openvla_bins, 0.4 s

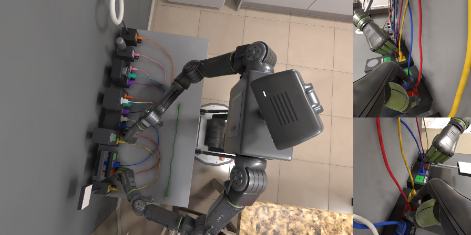R -279 88 1080, -79 -7 61, -19 97 -14, 0, tips 15 36 124, 17 56 126, 7 45 63, -11 43 56, -22 42 51. L -298 286 1057, -83 -7 56, -18 97 -14, 7, tips 15 -31 124, 15 -62 125, 6 -44 74, -10 -40 66, -22 -39 59. Base. Camera 1131, 1 -14 -99

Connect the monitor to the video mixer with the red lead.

128 128 128 128 128 128 0 129 128 128 129 128 127 128 128 128 128 128 128 128 128 128 128 128 128 128 128 128 0 128 126 127 128 134 128 128 128 128 128 128 128 128 128 128 128 128 128
